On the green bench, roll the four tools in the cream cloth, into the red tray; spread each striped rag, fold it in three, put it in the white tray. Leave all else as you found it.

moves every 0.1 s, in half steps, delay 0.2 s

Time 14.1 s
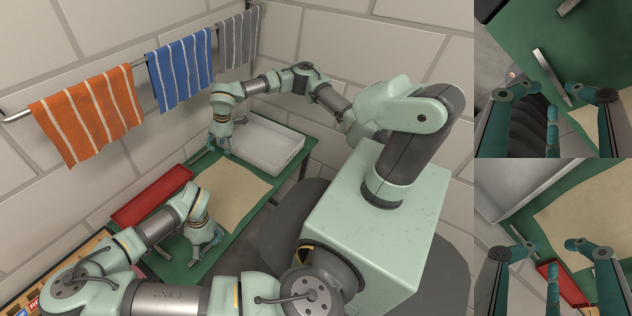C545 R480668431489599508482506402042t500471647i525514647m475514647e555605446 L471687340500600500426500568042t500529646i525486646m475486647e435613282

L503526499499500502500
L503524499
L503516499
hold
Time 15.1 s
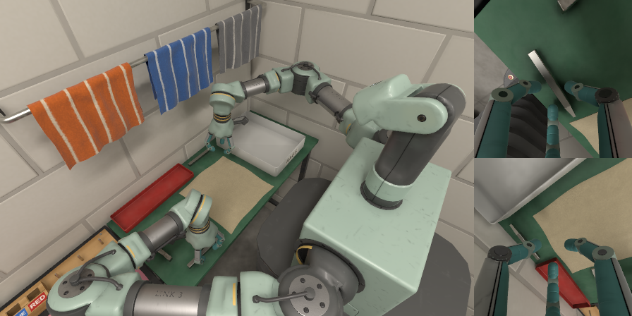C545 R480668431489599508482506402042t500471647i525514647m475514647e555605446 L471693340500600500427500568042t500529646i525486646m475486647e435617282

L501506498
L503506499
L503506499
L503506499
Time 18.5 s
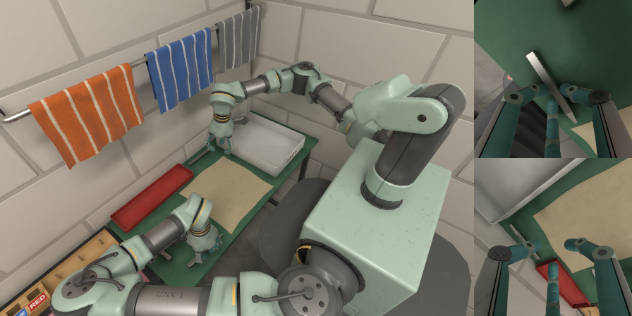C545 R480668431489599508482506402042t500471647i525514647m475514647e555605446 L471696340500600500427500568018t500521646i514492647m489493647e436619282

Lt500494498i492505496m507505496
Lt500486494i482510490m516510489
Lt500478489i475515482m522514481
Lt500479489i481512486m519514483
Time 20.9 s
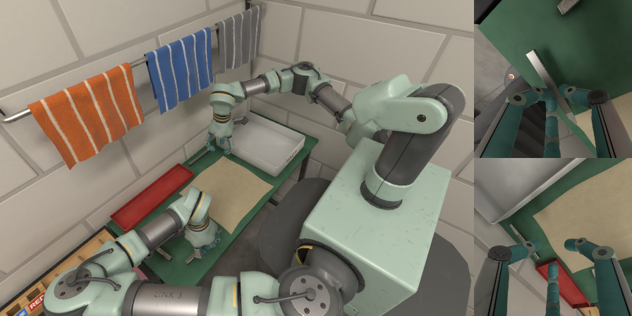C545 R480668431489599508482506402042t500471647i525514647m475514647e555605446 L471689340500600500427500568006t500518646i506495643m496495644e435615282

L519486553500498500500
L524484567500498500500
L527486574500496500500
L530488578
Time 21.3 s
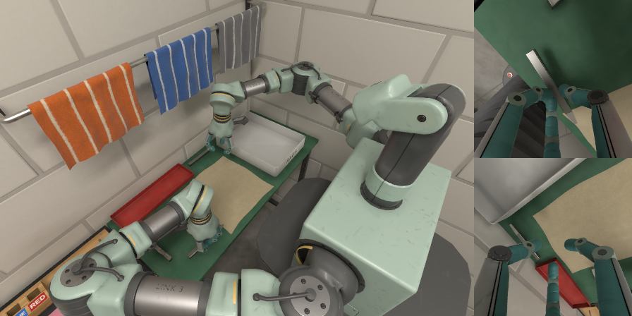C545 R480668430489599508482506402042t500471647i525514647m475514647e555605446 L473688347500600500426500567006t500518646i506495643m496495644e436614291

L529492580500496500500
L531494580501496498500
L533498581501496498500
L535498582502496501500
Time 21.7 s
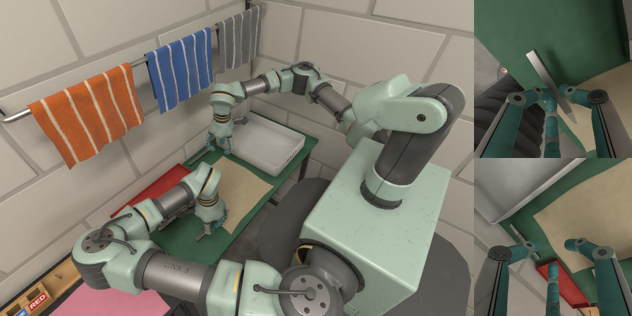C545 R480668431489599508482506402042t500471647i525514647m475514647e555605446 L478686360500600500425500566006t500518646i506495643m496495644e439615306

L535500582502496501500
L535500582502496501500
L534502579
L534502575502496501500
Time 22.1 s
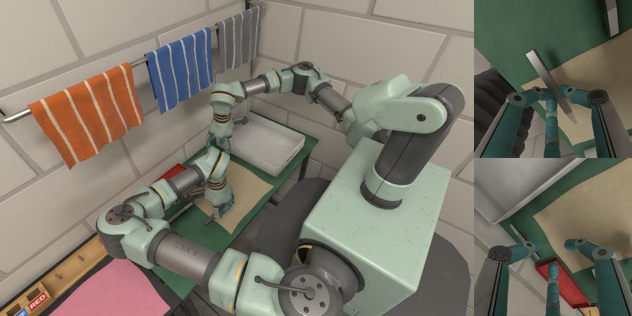C545 R481668431489599508482506402042t500471647i525514647m475514647e555605446 L484687375500600500423500564006t500518646i506495643m496495644e445616320

L532504568
L530510558
L525516548500498500500
L518524534
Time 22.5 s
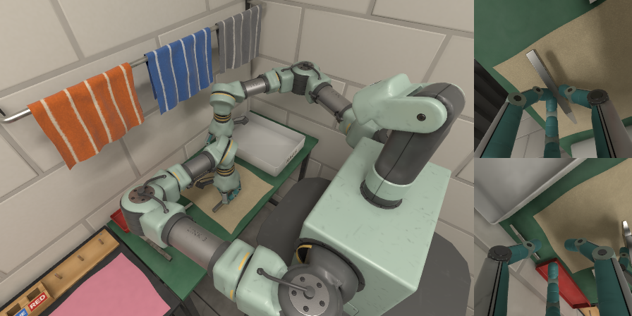C545 R481668431489599508482506402042t500471647i525514647m475514647e555605446 L490688388500600500422500562006t500518646i506495643m496495644e452618331

L513526521
L509518510
hold
hold
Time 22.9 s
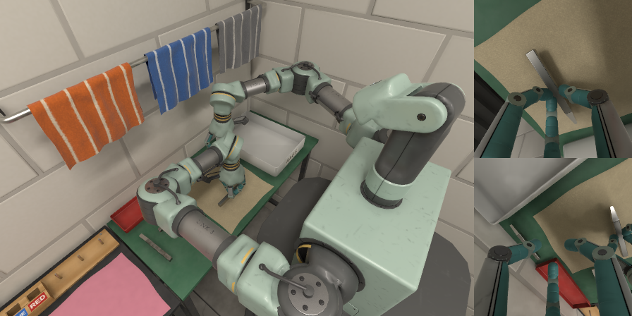C545 R481668431489599508482506402042t500471647i525514647m475514647e555605446 L493693394500600499421501562006t500518646i506495643m496495644e456621336

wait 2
L499498497
L499502497
L500504496
L500504496
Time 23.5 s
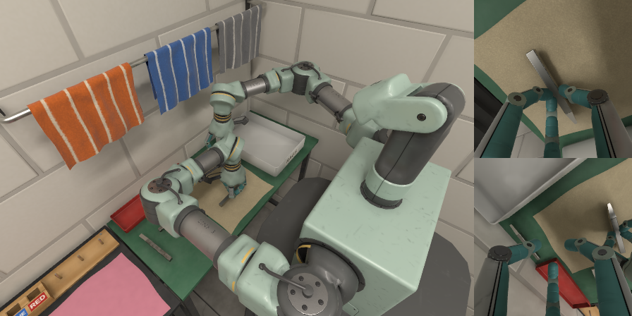C545 R481668431489599508482506402042t500471647i525514647m475514647e555605446 L493693395500600500421500562006t500518646i506495643m496495644e456621336

L502502496
L502502496
L502502496
L500504496
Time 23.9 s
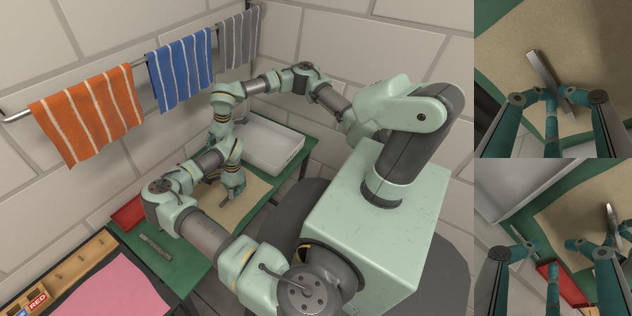C545 R481668431489599508482506402042t500471647i525514647m475514647e555605446 L493694394500600500421500562006t500518646i506495643m496495644e456622336

L500504496
L500504496
L500502496
L500502496
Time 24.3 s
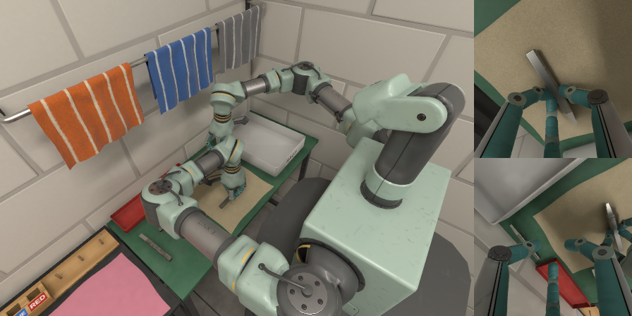C545 R481668431489599508482506402042t500471647i525514647m475514647e555605446 L493696394500600500421500562006t500518646i506495643m496495644e456623336

L500504496502500501500
L502504496
L501496498500500500500
hold
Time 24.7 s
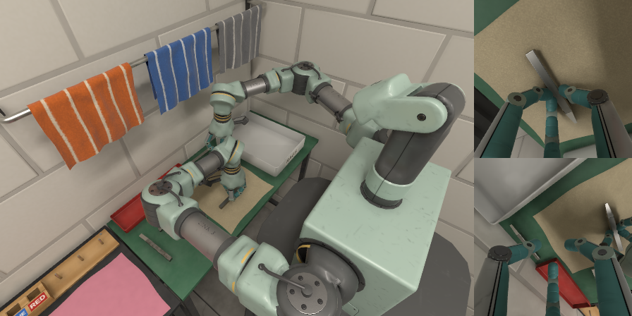C545 R481668431489599508482506402042t500471647i525514647m475514647e555605446 L493696394500600500421500562006t500518646i506495643m496495644e456623336

hold
hold
hold
hold
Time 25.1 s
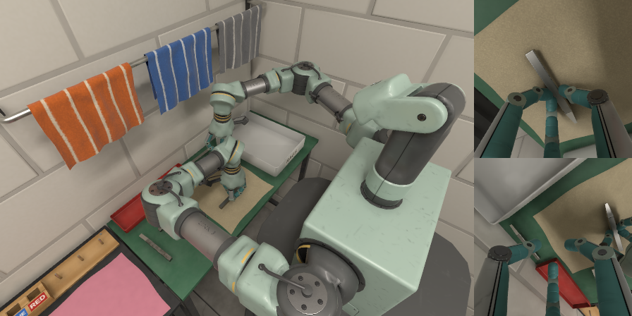C545 R481668431489599508482506402042t500471647i525514647m475514647e555605446 L493696394500600500421500562006t500518646i506495643m496495644e456623336

hold
Lt500485493i486510490m516511488
Lt500495498i495503497m506504497
Lt500501500i501500500m499500500
L502496496t500502500i502499500m498499500
Lt500503500i503499500m497499500
Lt500503500i503498500m497498500
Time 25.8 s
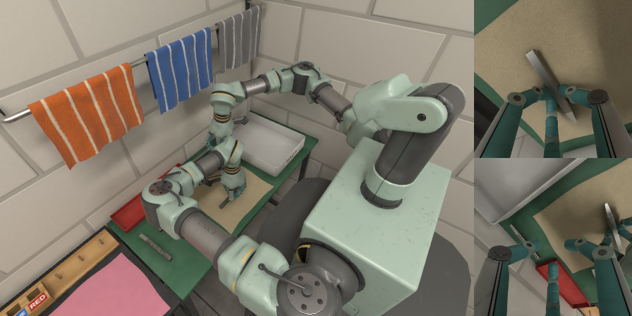C545 R481668431489599508482506402042t500471647i525514647m475514647e555605446 L493696394500600500421500562010t500520646i508494644m494494645e456623336

Lt500511500i513494502m483492501
Lt500508500i514494502
Lt500504500i512495502m486494501
Lt500499500
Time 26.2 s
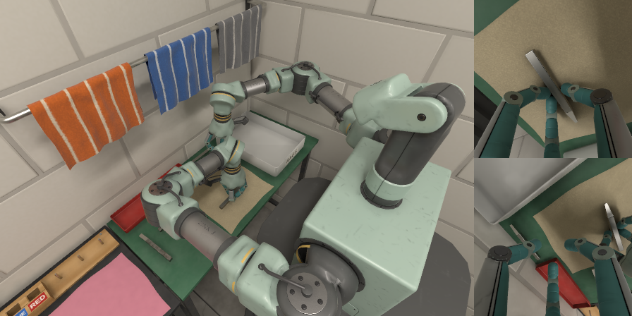C545 R481668431489599508482506402042t500471647i525514647m475514647e555605446 L493696394500600500421500562025t500527646i514490645m486490646e456623336

hold
Lm499500500
hold
Li501499500
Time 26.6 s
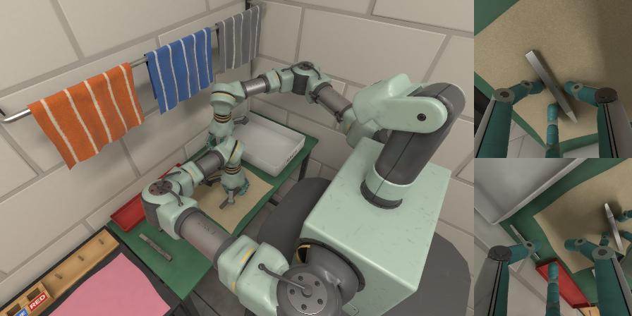C545 R481668431489599508482506402042t500471647i525514647m475514647e555605446 L493696394500600500421500562040t500528646i524486646m476486646e456623336

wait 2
R502506496t500501500i499499500m501499500 L499486497
R500514496t500509497i489494496m511494496 L500472496
R499528497502500501500t500504500i497498500m503498500 L498454495
R494536498503500503500t500507498i491495497m509495497 L498448495
R493544501t500515494i482489491m518490491 L491454490
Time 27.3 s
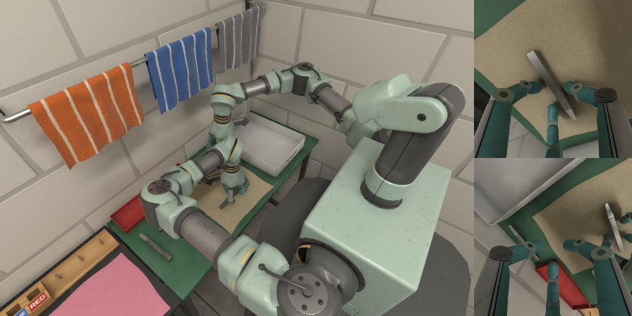C545 R480670431489599508482506402029t500477645i519511645m481511645e555607446 L493692394500600500421500562040t500528646i524486646m476486646e456621336

R488546502503500503500t500502499i497498499m503498499 L487466486
R486546503t500495502i506504503m494504503 L474476478499502502500
R485542505503500503500m488507506 L463482476
R482536506503500503500 L450484470
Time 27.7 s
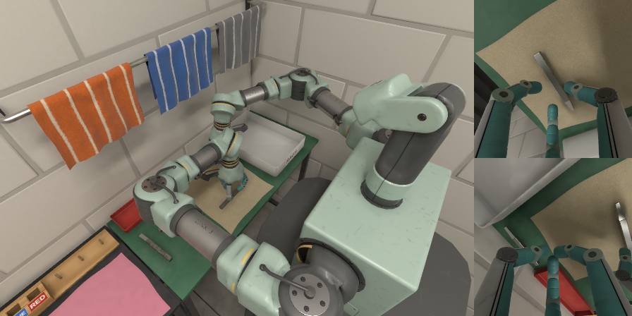C545 R479678431487599510482508402016t500481644i513507643m487508643e553612446 L491686392500600500422500562040t500528646i524486646m476486646e454616333

R482530507 L441488464500502500500
R479524509503500503500 L432488460
R478520510 L425490457
R472514514 L420490458500502500500
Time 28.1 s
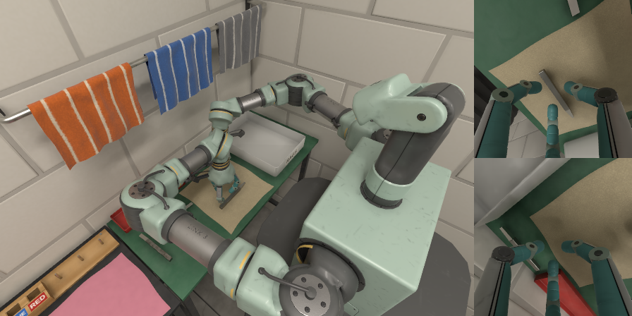C545 R475684433486598511482508402032t500476646i520512646m480512646e551616445 L481684387500600500422500563040t500528646i524486646m476486646e448614326

R469510517502500501500 L418492457
R464508519 L418492457500502500500
R460508522502500501500 L420494458500502500500
R459508526501500503500 L425496462
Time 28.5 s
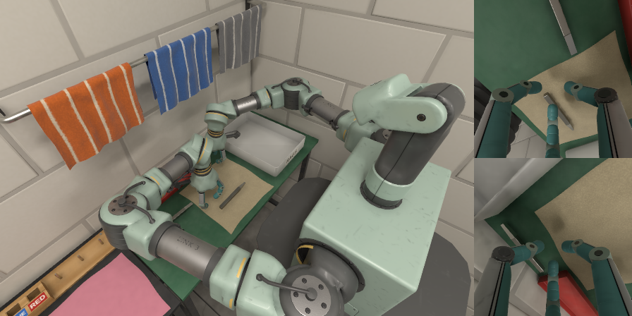C545 R470687436485598512482509402032t500476646i520512646m480512646e548618442 L467683380500600500423500564040t500528646i524486646m476486646e443612315

R459506526 L430498466500502500500
R462504528501500503500 L434504470500504500500
R463504526 L437512474
R468504525 L441518475500504500500
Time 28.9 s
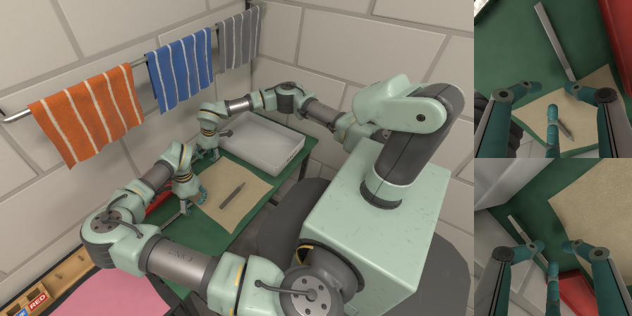C545 R463689441484598512482509402032t500476646i520512646m480512646e542620439 L454683374500600500424500565040t500528646i524486646m476486646e440611307

R471504522 L448522478
R475502518 L458520482501504503500
R483500515 L469516487
R491498507502500501500 L482508492
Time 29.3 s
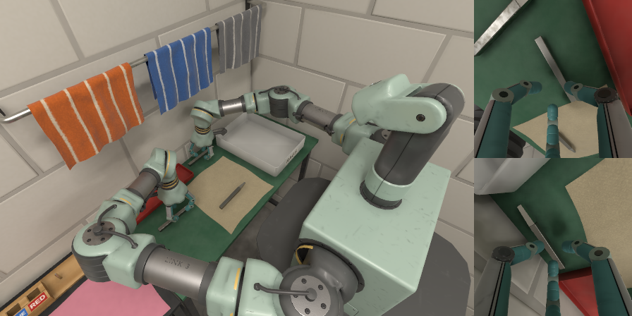C545 R456690446484598512482509402032t500476646i520512646m480512646e537621434 L444687370500600500426500567040t500528646i524486646m476486646e438612302

L493502497500500500500
R503496499
hold
hold
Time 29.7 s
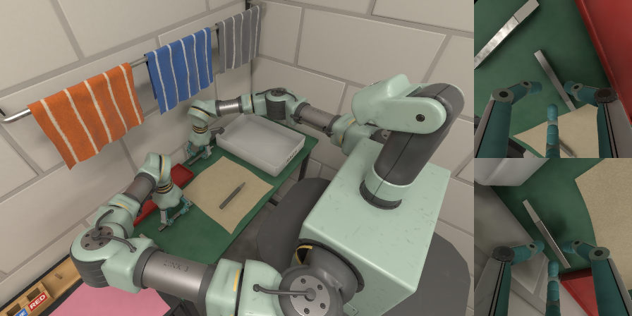C545 R455690447484598513482510402032t500476646i520512646m480512646e535621433 L442688370500600500426500567040t500528646i524486646m476486646e438613301

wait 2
R500498500
R499500502
R497502503
R498504504
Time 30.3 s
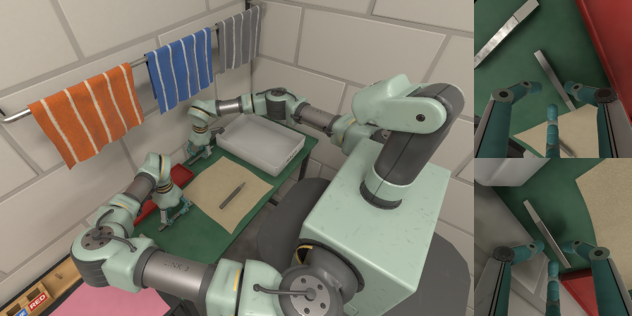C545 R455690447484598513482510402032t500476646i520512646m480512646e535621433 L442688370500600500426500567040t500528646i524486646m476486646e438613301

R499504502
R502504501
R502504501
R503506499
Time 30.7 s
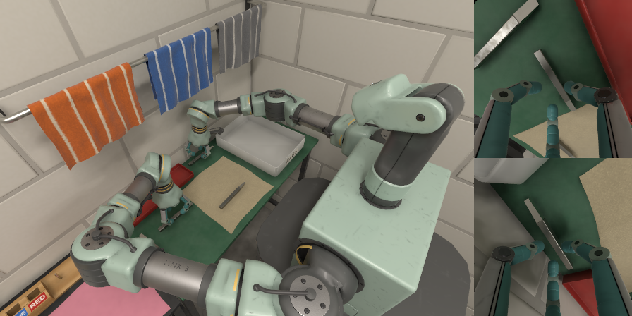C545 R454691447484598513482510402032t500476646i520512646m480512646e534622432 L442688370500600500426500567040t500528646i524486646m476486646e438613301

R503506499
R503508497
R503508499
R503508497
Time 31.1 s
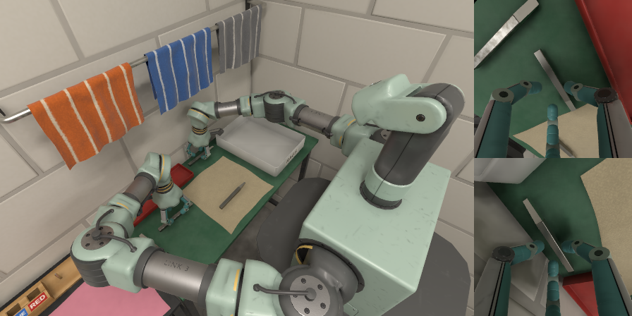C545 R454693448484598513482510402032t500476646i520512646m480512646e534623432 L442688370500600500426500567040t500528646i524486646m476486646e438613301

R503508499
R503508497
R503506499
hold
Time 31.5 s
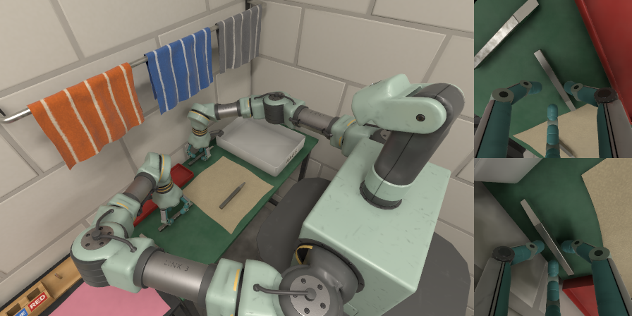C545 R454695448484598513482510402032t500476646i520512646m480512646e533624431 L442688370500600500426500567040t500528646i524486646m476486646e438613301

hold
hold
R506498496496502498500
R507498494495502496500
R509498495492500492500
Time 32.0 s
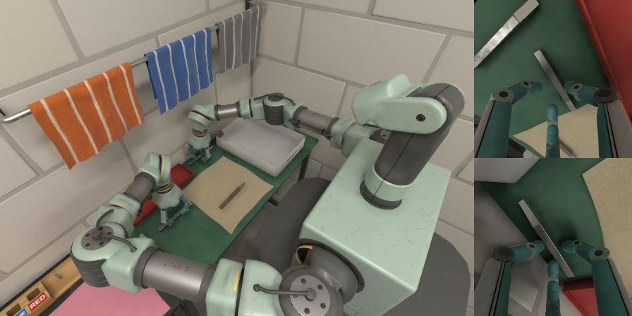C545 R454696448484598513482510402032t500476646i520512646m480512646e533625431 L442688370500600500426500567040t500528646i524486646m476486646e438613301

R509498493493500491500
R509498495493500491500
R509498493493500491500
R509498495493500491500
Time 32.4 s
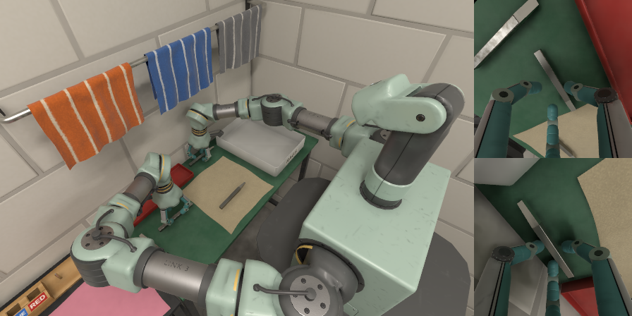C545 R455696447490599508482506402032t500476646i520512646m479512646e531624429 L442688370500600500426500567040t500528646i524486646m476486646e438613301

R511498494493500491500
R509498493493500491500
R511498494492500492500
R511498494492500492500
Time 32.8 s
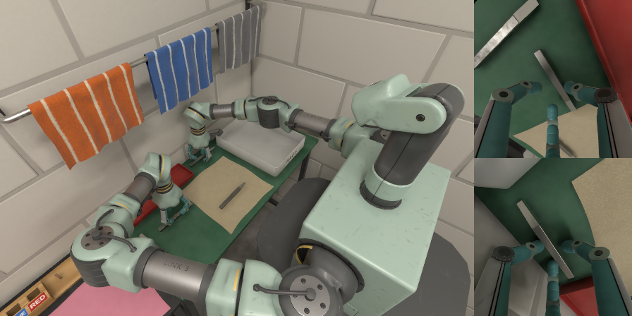C545 R456696446495600504482503402032t500476646i520512646m479512646e527624425 L442688370500600500426500567040t500528646i524486646m476486646e438613301

R512498492494500493500
R509498493496500494500
hold
hold
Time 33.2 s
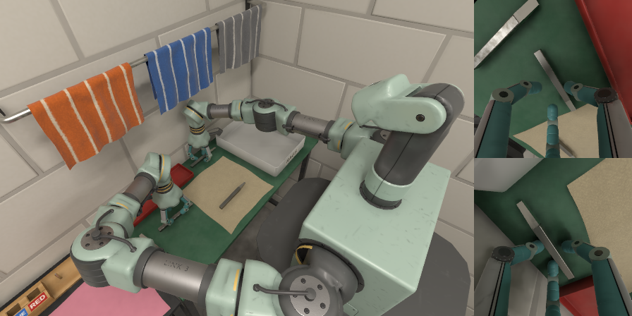C545 R457696445499600500482500402032t500476646i520512646m479512646e524625421 L442688370500600500426500567040t500528646i524486646m476486646e438613301

hold
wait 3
Rt500504500i496498500m504498500
hold
Rt500504500i496497500
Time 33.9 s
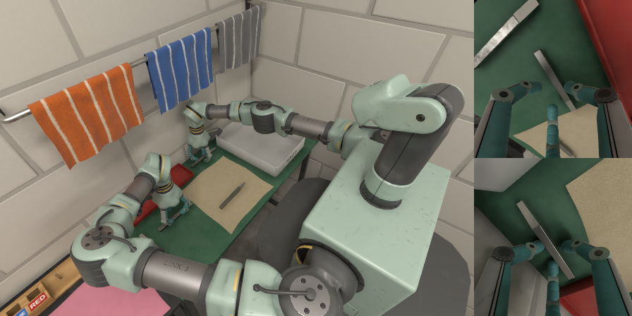C545 R457696445500600500482500402032t500476646i520512646m479512647e523625420 L442688370500600500426500567040t500528646i524486646m476486646e438613301

Rt500504500i496497500m504497500
Rt500504500i496497500m504497500
Rt500504500i496498500m504497500
Rt500505500i500500499m505498500
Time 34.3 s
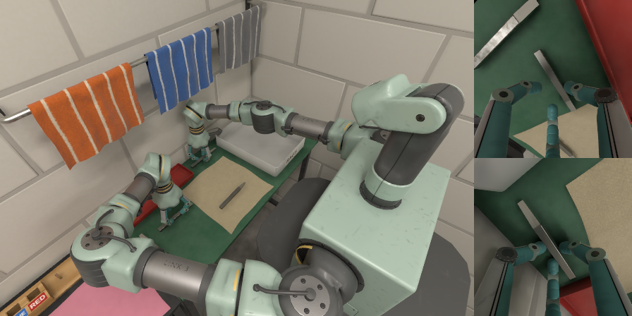C545 R457696445500600500482500402022t500481646i516509647m483509647e523625420 L442688370500600500426500567040t500528646i524486646m476486646e438613301

Rt500505500i501500500m501501500
Rt500503498i494496497m506498497
Rt500509495i482489491m515492491
Rt500516490i473484483m523487484
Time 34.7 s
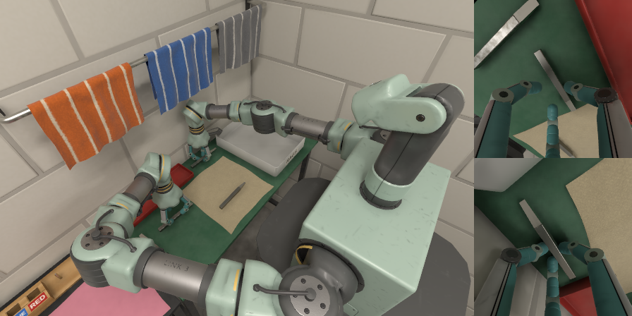C545 R457696445500600500482500402018t500485647i516510647m486508647e523625420 L442688370500600500426500567040t500528646i524486646m476486646e438613301

Rt500519489i472484480m524488483
Rt500511494i478487486m513499494
Rt500508496i480485486m511505497
Ri481483486m511506497
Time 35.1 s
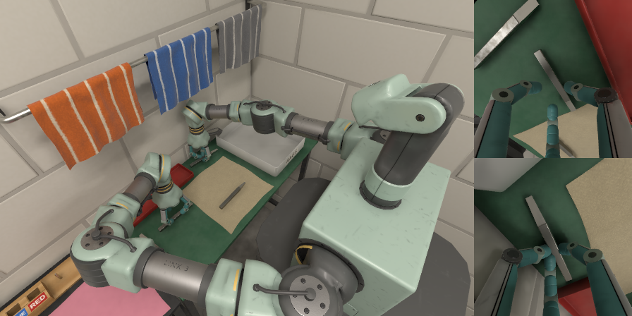C545 R457697445500600500482500402007t500489644i512510646m492498642e523625420 L442688370500600500426500567040t500528646i524486646m476486646e438613301

Ri481482486m512507497
hold
Ri481482485m513508496
hold
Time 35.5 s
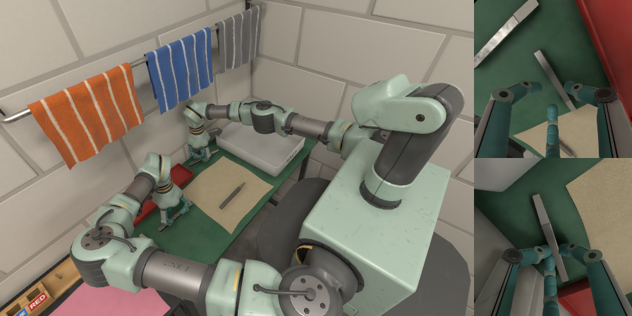C545 R457697445500600500482500402008t500489644i513510646m492498642e523625420 L442688370500600500426500567040t500528646i524486646m476486646e438613301

Ri480481484m513509497
R509490495
R511482494
R514478493i480481485m512510497
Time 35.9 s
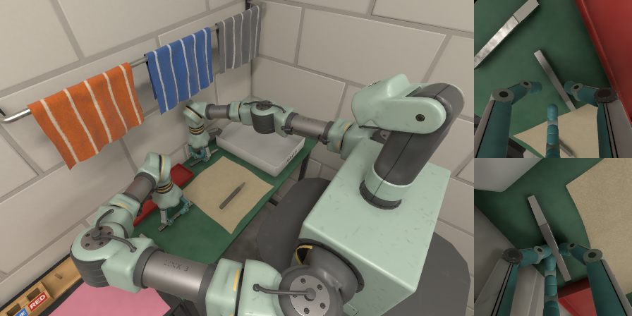C545 R457697445500600500482500402008t500489644i514509647m492499643e523625420 L442688370500600500426500567040t500528646i524486646m476486646e438613301

R515476491
R515478489
R514478488t501510495i476480481m514509495
R514478487t500513493i474486483m516494489
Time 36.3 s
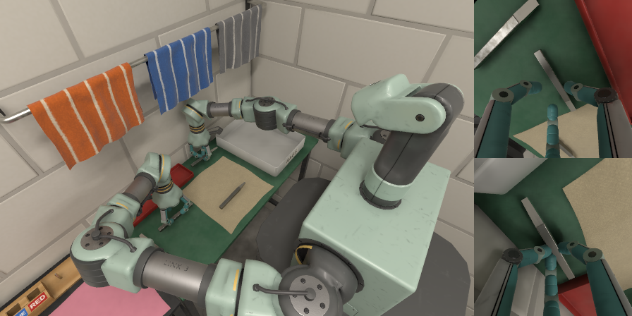C545 R458694445500600500482500402008t500489644i516508647m493500643e526622425 L442688370500600500426500567040t500528646i524486646m476486646e438613301

R514480487t500514491i471485480m519493486
R514486488t500514491
Ri474483481m519495487
Ri476481481
